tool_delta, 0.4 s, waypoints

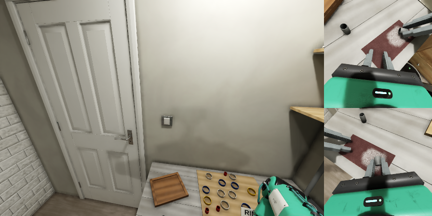R 135 824 245, -34 71 62, 87 -1 49, 20. L 6 828 270, 60 72 35, 50 0 -87, 30. Base. Camera 1604, 0 35 94, 100 0 0

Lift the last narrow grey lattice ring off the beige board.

R500500501501499500515 L490498506501497500500 B500500500
